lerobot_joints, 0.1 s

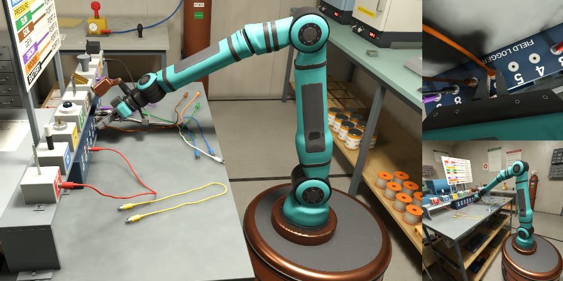R joints 11 6 114 69 17 -67, 838 -86 863, 81 12 -57, -3 98 17, 13. Base. Camera 594 1147 1521, -10 -86 -51, -99 10 4
{"j1.pos": 10.7, "j2.pos": 5.8, "j3.pos": 114.0, "j4.pos": 69.2, "j5.pos": 16.8, "j6.pos": -67.4, "grip.pos": 12, "forward.pos": 0.0, "left.pos": 0.0, "turn_left.pos": 0.0}

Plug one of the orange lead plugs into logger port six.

{"j1.pos": 10.8, "j2.pos": 5.7, "j3.pos": 114.1, "j4.pos": 69.2, "j5.pos": 16.9, "j6.pos": -67.4, "grip.pos": 0, "forward.pos": 0.1, "left.pos": 0.0, "turn_left.pos": 0.0}
